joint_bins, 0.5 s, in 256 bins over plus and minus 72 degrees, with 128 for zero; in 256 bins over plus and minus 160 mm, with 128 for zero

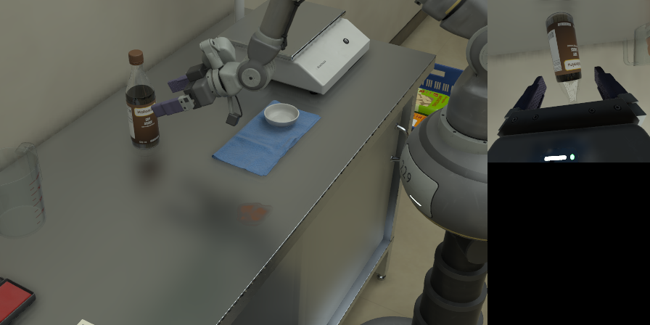R joints 36 54 7 108 -1 -47 -6, 604 -324 136, 80 -43 -42, 47 88 0, 94. Torso joints 270. Camera 733 973 925, -18 -78 -60, -97 23 -1

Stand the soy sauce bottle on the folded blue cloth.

127 141 127 104 127 139 128 255 128
